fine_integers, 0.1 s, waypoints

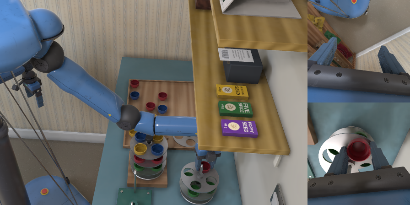R 457 -671 955, 0 0 -100, 85 -53 0, 50. L 181 207 906, 1 0 -100, 0 100 0, 94. Base. Camera -373 -1149 2085, 55 52 -65, 71 -70 5
45719,-67072,95493,-27460,-15210,55,5001,18093,20685,90631,20,31347,-20,9400,0,0,0

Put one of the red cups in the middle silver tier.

45656,-67068,95499,-27542,-15184,10,5901,18073,20695,90675,25,31296,18,9400,-1,0,0
